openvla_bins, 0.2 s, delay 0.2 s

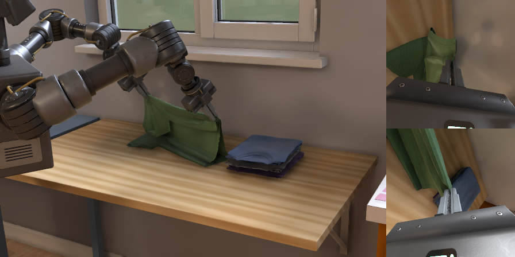R 65 -42 1791, 50 66 56, 64 -72 29, 4. L -184 -132 2116, 49 66 56, 64 -72 29, 4. Base. Camera 662, -4 -95 -30

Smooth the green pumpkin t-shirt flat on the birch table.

122 136 125 128 128 128 9 122 135 125 128 128 128 9 128 128 128
